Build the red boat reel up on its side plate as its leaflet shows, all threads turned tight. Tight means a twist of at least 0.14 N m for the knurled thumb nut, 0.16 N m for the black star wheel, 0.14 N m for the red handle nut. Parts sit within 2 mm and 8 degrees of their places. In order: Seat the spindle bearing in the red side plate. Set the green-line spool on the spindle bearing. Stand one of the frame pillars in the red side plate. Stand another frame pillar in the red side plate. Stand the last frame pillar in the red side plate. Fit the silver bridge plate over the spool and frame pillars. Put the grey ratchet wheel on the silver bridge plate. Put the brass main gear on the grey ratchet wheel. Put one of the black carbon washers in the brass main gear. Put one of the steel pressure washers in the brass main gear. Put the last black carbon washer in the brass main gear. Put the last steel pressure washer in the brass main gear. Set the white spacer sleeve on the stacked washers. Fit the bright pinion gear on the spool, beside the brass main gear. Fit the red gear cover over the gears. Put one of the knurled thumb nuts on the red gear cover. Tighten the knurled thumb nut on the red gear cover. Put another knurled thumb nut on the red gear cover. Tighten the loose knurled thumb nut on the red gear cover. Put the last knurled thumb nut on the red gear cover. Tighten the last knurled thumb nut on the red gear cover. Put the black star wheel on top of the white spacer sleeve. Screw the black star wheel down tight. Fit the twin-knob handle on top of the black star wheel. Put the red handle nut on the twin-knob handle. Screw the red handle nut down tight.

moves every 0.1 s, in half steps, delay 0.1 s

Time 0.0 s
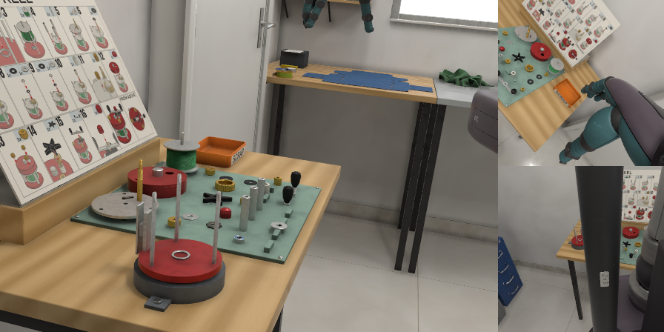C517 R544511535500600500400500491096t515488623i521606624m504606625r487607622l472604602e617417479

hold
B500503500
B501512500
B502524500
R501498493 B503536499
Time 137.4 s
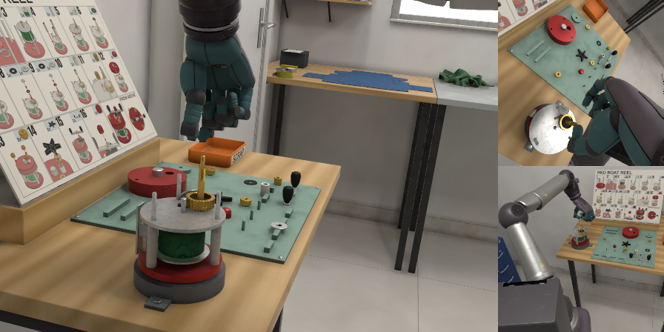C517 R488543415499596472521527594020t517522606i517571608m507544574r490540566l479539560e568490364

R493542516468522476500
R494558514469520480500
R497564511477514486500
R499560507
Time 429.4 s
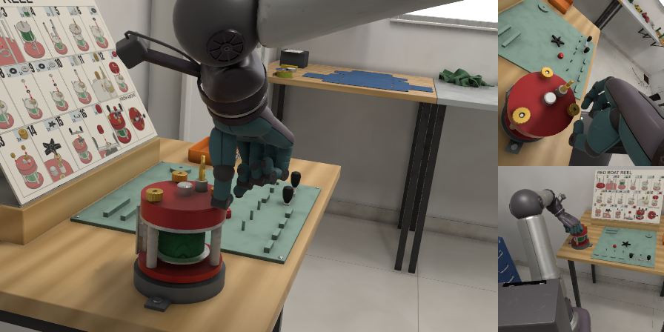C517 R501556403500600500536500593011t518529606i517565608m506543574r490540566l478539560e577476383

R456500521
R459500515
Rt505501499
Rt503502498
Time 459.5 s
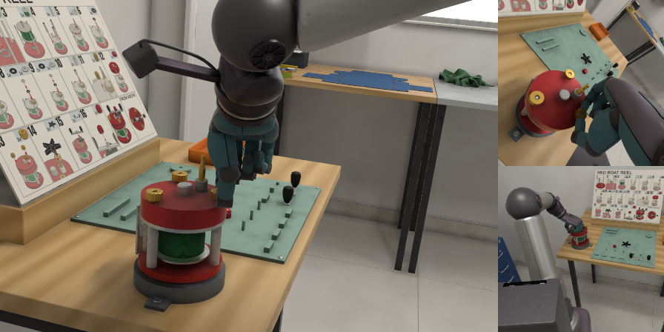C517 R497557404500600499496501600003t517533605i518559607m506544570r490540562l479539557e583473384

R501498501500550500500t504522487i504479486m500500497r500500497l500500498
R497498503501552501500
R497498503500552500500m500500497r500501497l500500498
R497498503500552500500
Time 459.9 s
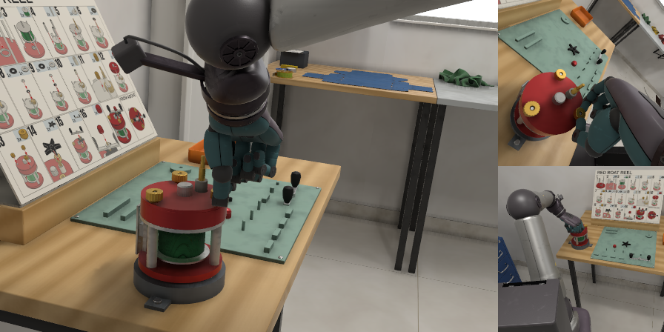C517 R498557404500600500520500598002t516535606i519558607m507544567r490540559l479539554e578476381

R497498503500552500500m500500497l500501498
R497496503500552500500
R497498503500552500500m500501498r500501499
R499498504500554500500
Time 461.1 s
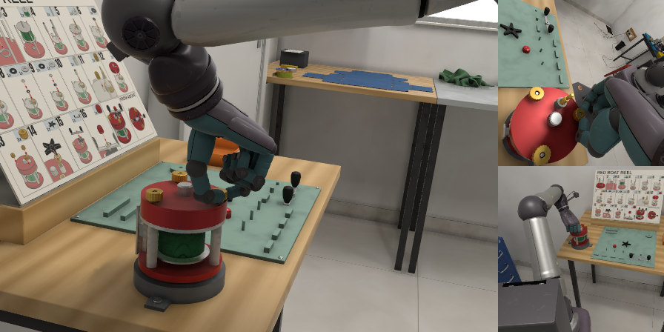C517 R498557402501600500579500561000t513538605i519557606m507545562r490543555l478542550e563487381

hold
R500500503500500500500
hold
Rt508517489i505480487
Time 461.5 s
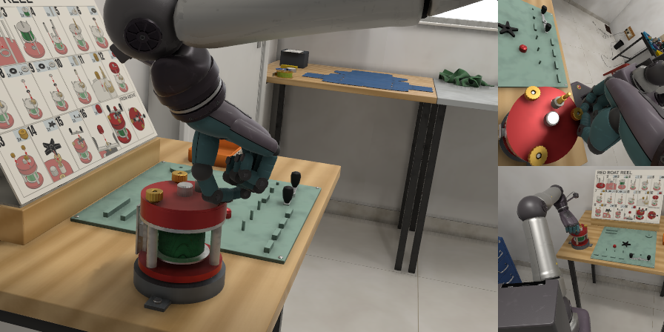C517 R498557402500600500580500560000t513544603i519553606m507545562r490543555l478542550e563487381

hold
Rt508517488
Rt507512492i503485490m500500502r500499502l500499501
Rt505498498i500499497m500497504r501496504l501499503
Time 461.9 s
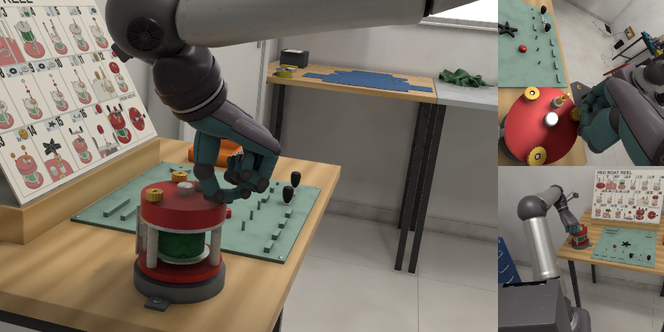C517 R499557402500600500580500560000t513544604i519552607m507545562r490543555l478542550e563487381

Rt503486502i499512501m500499509r500498508l501497506
Rt502484503i498515502m500499510r500498508l501498505
Rt504483505i498515502r500500506l500499503
Rt504490502i499506501r500500502l500500502
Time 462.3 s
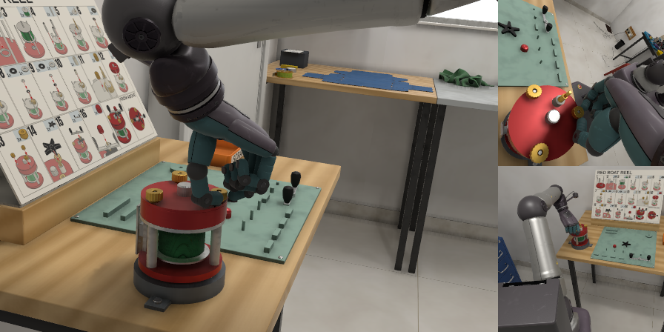C517 R498557402500600500580500561007t515532606i518564608m507543572r490540564l479539556e563487381

Rt503494501i500501500r500500502
R503500503500498500500i500498500r500500501l501500502
R500498508500480500500t501498500
R496496516500454500500l500500502
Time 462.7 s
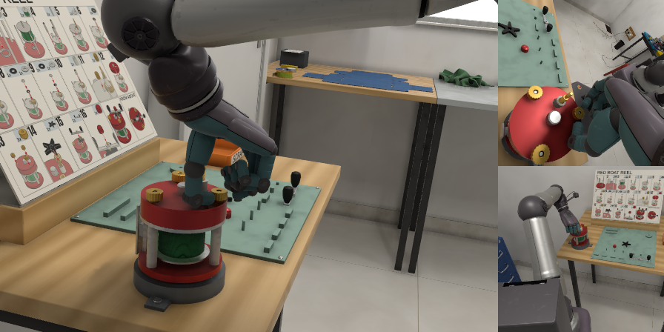C517 R498557402500600500579500561014t518526606i517567608m507543574r490540566l479539558e563487381

R496496516499430501500t500500501i500499500l500500501
R497496511500416503500l500500501
R500496506501410501500t499502500
R500496506501408501500t499502499
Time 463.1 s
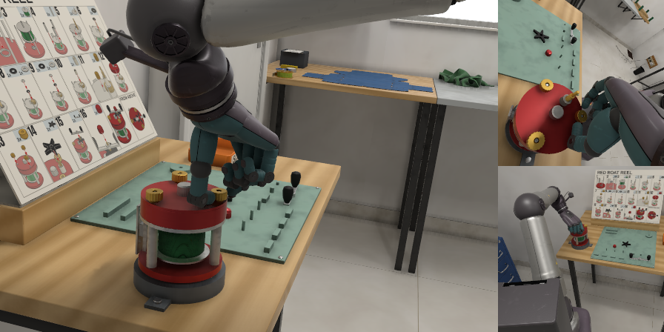C517 R497557404500600499554501584015t518525607i517567609m507543574r490540566l479539559e568483381

R499498504501408501500t499502499
R494498506501410501500i501497498
R491498506501428501500i501496498
hold
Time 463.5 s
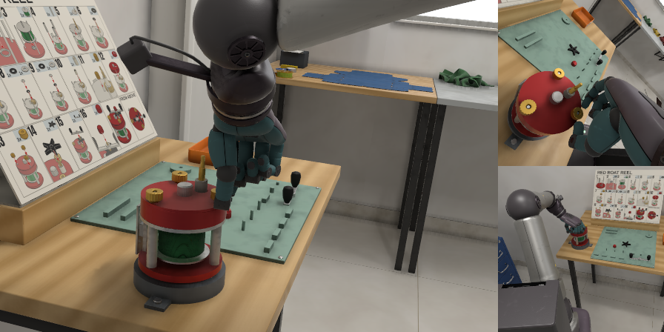C517 R499557404500600500510500600013t517527606i517568609m507543574r490540566l479539560e580475382

Ri501496498
Ri501497497
Ri501497497
hold
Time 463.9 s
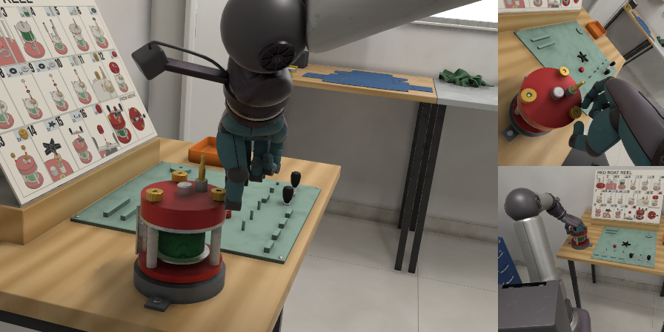C517 R500557405501600500497500600012t517528606i517567608m507543574r490540566l479539560e584472384

hold
R467494498497494503500i501497498
R459494496t501504499i501495498m500500499r500500499l500500499
R456494496t501512496i502488494m500500497r500500497l500500498
R456494496499494504500t502519491i504480488l501500497
R493504501500500500500t503521489i506475484m500500497r500500497l501501497
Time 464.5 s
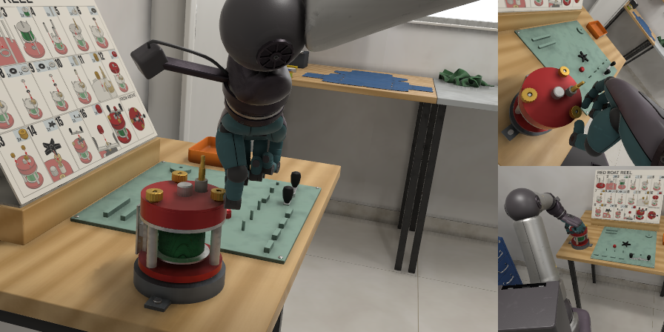C517 R500557405502600500497500600009t518532605i517567609m507543573r490540565l478539559e583473384

Rt503518490m500500497r500500497
Rt504518491m500500497r500500497l501501498
Rt505516492i503485491m500500497r500500497l500500498
R493500507499500499500m500500497r500500497l500500498
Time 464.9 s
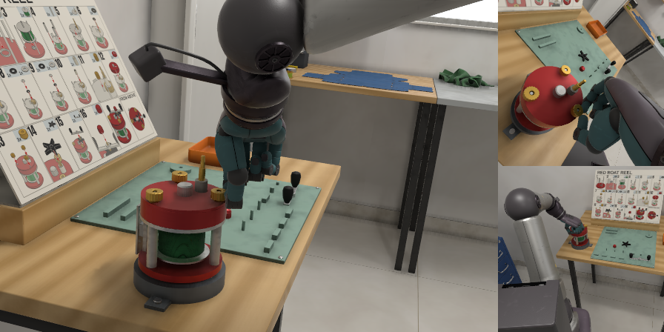C517 R499557404502600500497500600000t515538602i519556605m507543569r490540561l479540555e584472383

R500500503500500500500t505516491m500500497l500500498
Ri504484489m500500497r500501497l500501498
Rl500501498
Rm500501498
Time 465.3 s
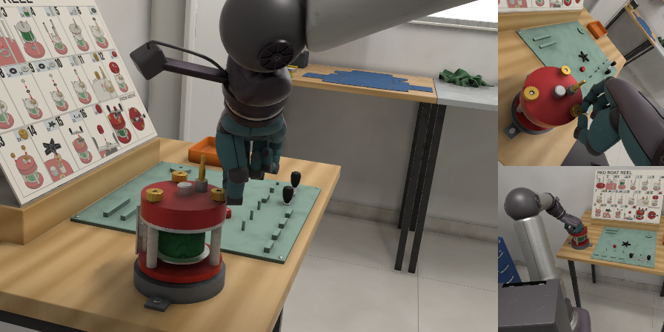C517 R499557404501600500496500600000t516539603i519556606m507543565r490540558l479540553e584472384

hold
R501500501500500500500i504484488m500501499r499501499l500501499
hold
hold
Rt503519489i504482488m500501499r500502499
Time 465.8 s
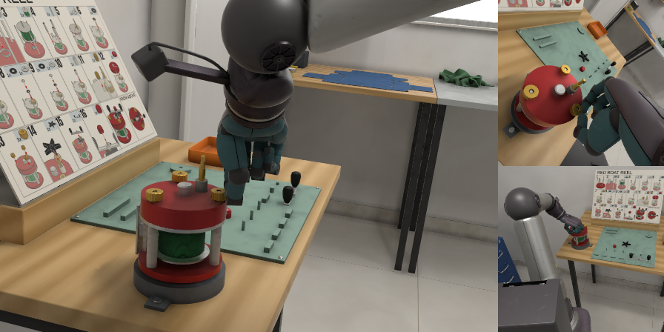C517 R500557404501600500495500600000t518540603i519555605m507544563r490542556l478542551e585472384

Rt502519489i503484491
hold
R496498504t502515489i503487491m500500501r500500501l500500501
Rt501504497i501498497m500499505r500500503l501498502
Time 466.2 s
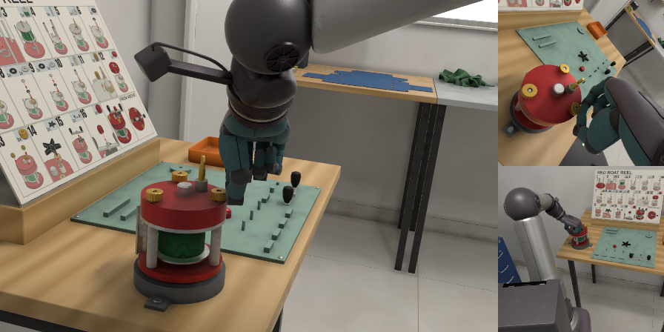C517 R500557404501600500495500600000t518542605i519552606m507545562r490543555l478542551e585472384

Rt499490501i498511501m500498506r500498508l501499505
Rt499484503i498516503m500499506r500498506l501498504
Rt499486503i497516503m500500506l500499503
Rt500491501i499508501m499500506r500500502l500500502
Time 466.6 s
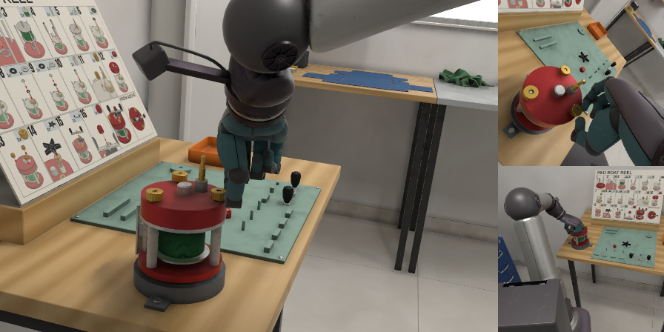C517 R499557404501600500495500600008t517531606i518564607m507544569r490541562l479540555e585472384

Ri500502500r500500502l500500502
Rt500499500r500500502
R500498503i500499500m500500501r500500502l500500502
R497498506499502499500t500501500i500498500
R493498507r500499501
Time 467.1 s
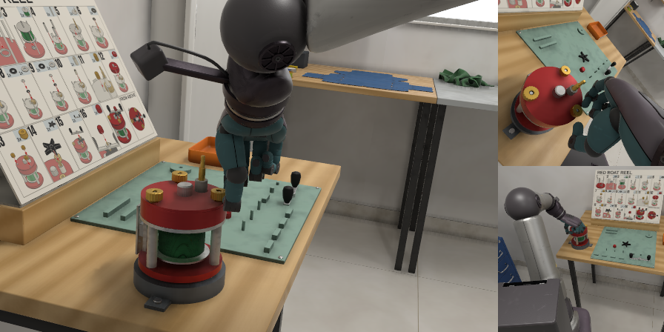C517 R499557404501600500496500600015t517526607i517568608m506543574r490541565l478540558e585472384

R490498507r500499501l501499501
R486496506499500501500
R484496504500498503500
hold
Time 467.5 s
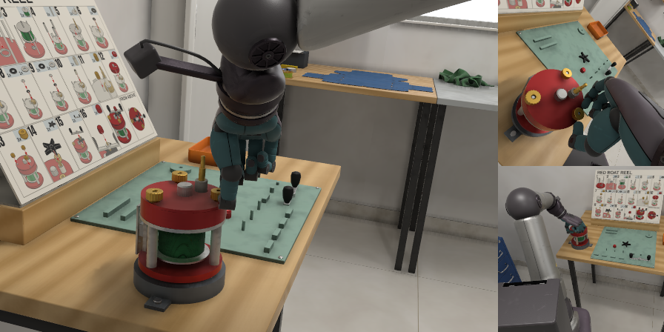C517 R498557405502600500496500600013t518527606i517567608m506543574r490540566l479539559e583473384

R494500503
hold
hold
hold
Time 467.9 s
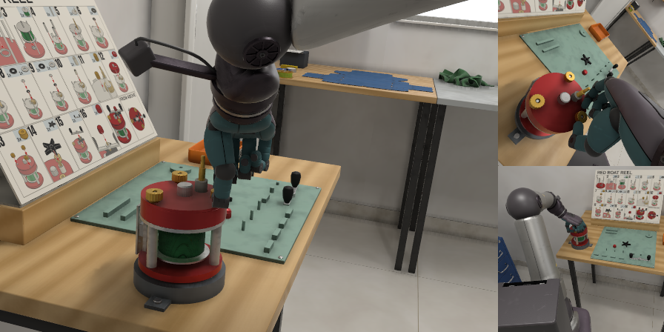C517 R496557405501600500495500600013t518527606i517567608m506543574r490540566l479539559e583473384

R501500501
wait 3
R504498499
R504498496t500504500i500495500
hold
Rt500504500i501495500
R503500500t500503500i501495500
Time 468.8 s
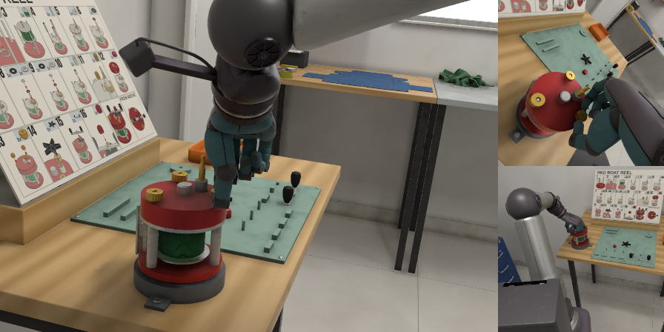C517 R496557404501600500495500600009t518529607i518563608m506543574r490540566l479539559e583473383

Rt500501500i501495500
Rt500498499i500499499
Rt500507496i501492495m500500498r500500498l500500499
Rt502517491i503484489m500500497r500500497l500500497
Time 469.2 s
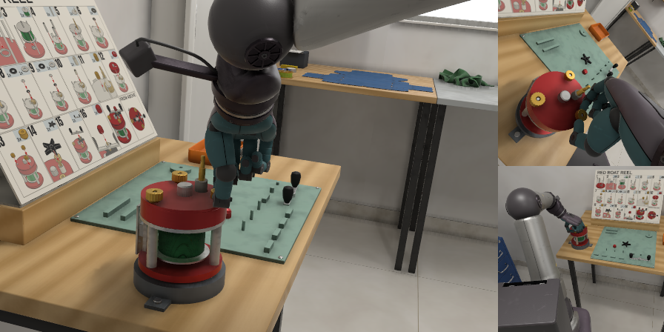C517 R497557404501600500496500600007t518530606i518561608m506543574r490540566l479539559e583473383

Rt503523488i505479486m500500497
Rm500500497r500500497l501501497
Rt503522487i505478486m500500497r500500497l501501498
Rm500500497l501501498
Rm500500497r500500497l500500498
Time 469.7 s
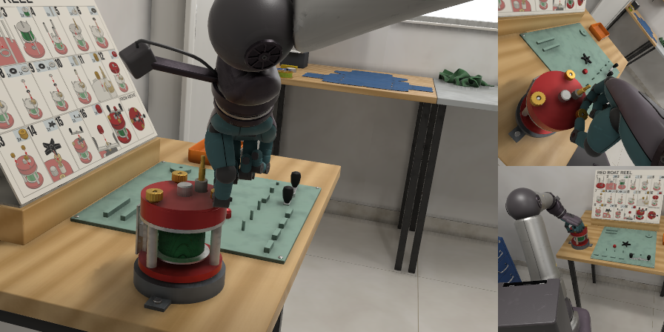C517 R497557404501600500495500600003t518533605i518559607m506543570r490540562l479540556e583473383

Rm500500497l500500498
hold
Rm500500497r500501497l500501498
hold
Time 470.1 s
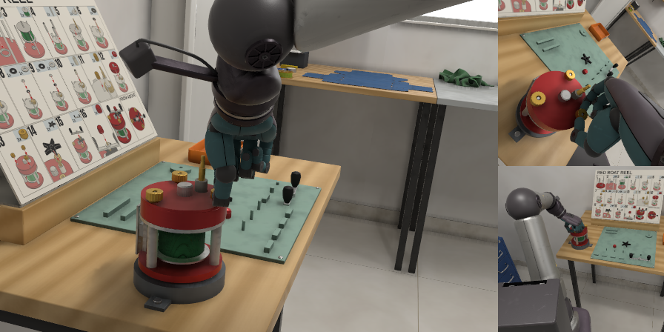C517 R497557404501600500495500600003t518534606i518559607m506543566r490540559l479540553e583473383

hold
Ri505478485m500501498r499501499l500501499
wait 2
R501498501499514501500t502521487m500501500r500502499
R500498500499530501500
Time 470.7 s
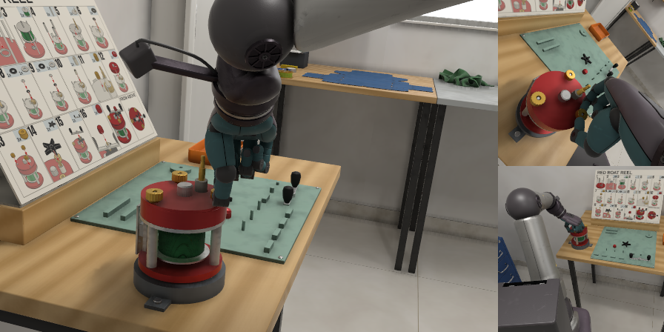C517 R497557404501600500495500600003t518534606i518559607m506544563r490541557l478542551e583473383

R500498500500544500500
R500498500500550500500
R501498501500552500500
R503498500500552500500
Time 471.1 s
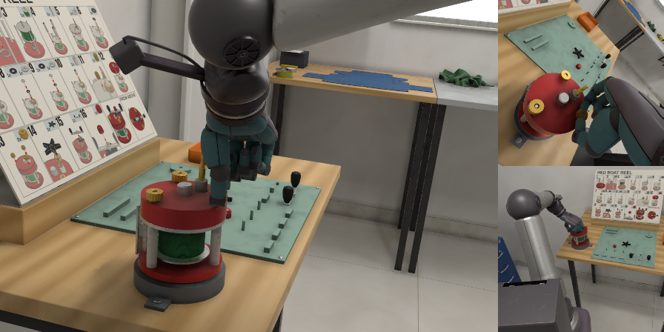C517 R496557404500600500514500599003t516534606i518559607m506545563r490543556l478542551e579476381

R503498500500552500500
R503498500500550500500
R503498500500542500500
R503498500500534500500
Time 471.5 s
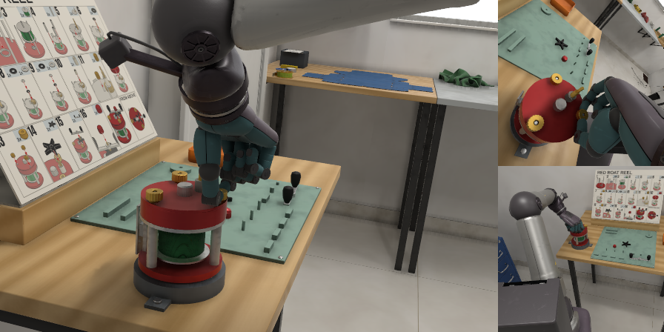C517 R496557404500600500540500592003t513534606i519559607m506545563r490543556l478542551e573480380

R503498500500526500500
R503498500500520500500t508521487
R504498501499518501500
R504498501499518501500
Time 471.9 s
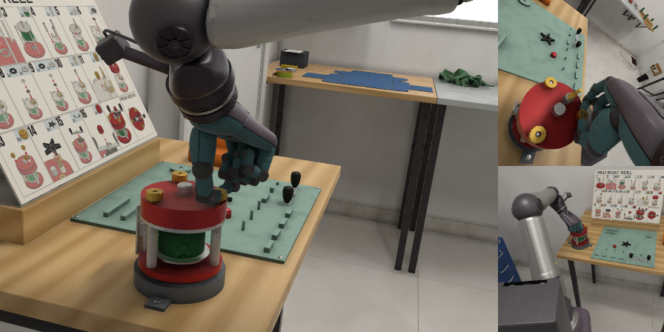C517 R496557404500600500554500584003t513534606i519559607m506545563r490543556l478542551e569482379

R503498500499518501500
R503498500500518500500
R503498500500518500500t509521486
R503498500500518500500
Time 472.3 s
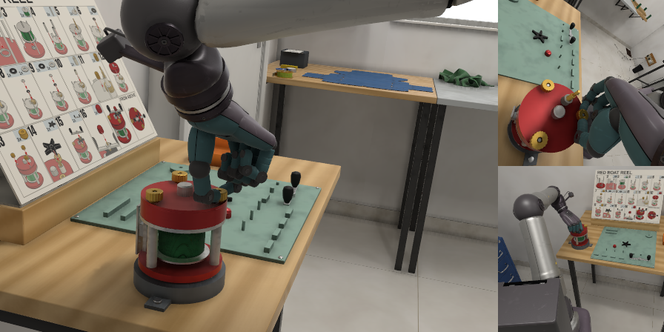C517 R496557404500600500561500579003t513534606i519559607m506545563r490543556l478542551e567484379

R503498500500518500500
R503498500500518500500
R503498500500518500500
R503498500499518501500
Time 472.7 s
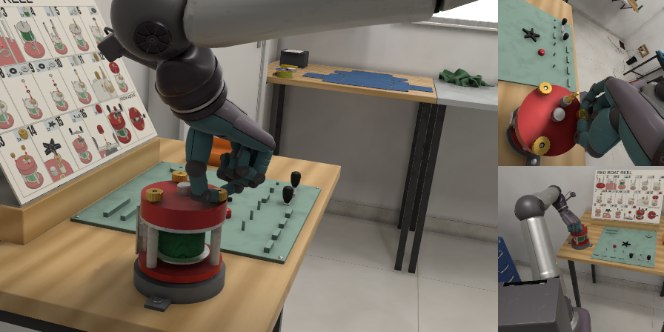C517 R496557404500600500568500573003t513534606i519559608m506545563r490543556l478542551e565485379

R503498500499518501500
R503498500499520501500t510522486
R503498500500520500500
R501498501500496500500
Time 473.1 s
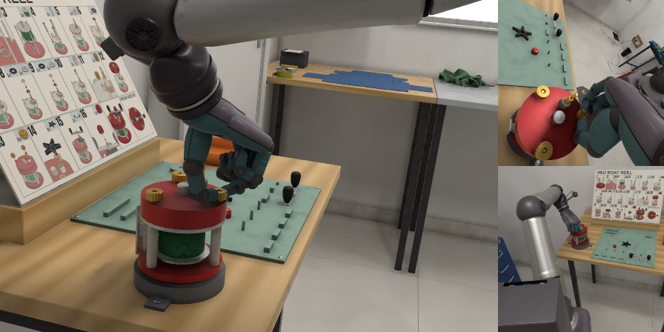C517 R496557404500600500575500566003t514534606i519559607m506545563r490543556l478542551e564487380

hold
hold
hold
hold
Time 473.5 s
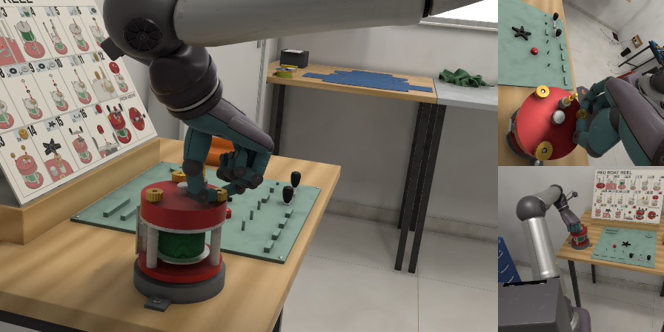C517 R496557404500600500574500567003t515534606i519559607m506545563r490543556l478542551e564487380

Rt505513493i502487493
Rt500501500i500498500
Rt500498500i500501500
Rt500496501i500503500
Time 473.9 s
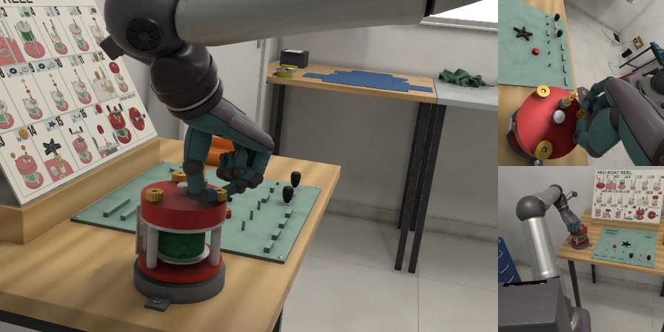C517 R496557404500600500573500568005t514533607i518560608m506545563r490543556l478542551e564486380

Rt501494500i499506499m500499502r500499502l500499501
Rt503494501i499506499m500499506r500498504l501498503
Rt503497499r500497505l501498506
Rt502500499i500501500m500500506r500499506l501498504
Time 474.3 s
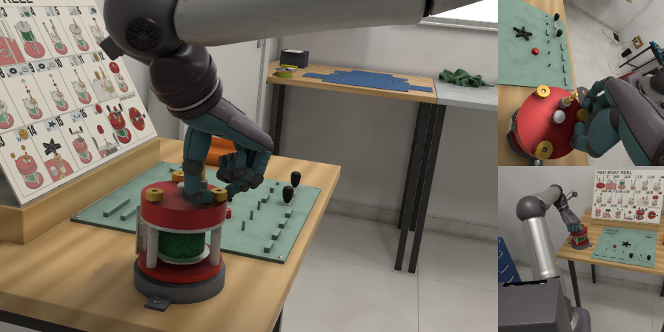C517 R496557404500600500574500568014t516527607i518566607m506544567r490541559l478540553e564487380

R503488503t500496499i499504500m500500506l500500502
R503466503t500496500r500500504l500500502
R501440510500494500500r500500502l500500502
R501418527500484500500r500500502
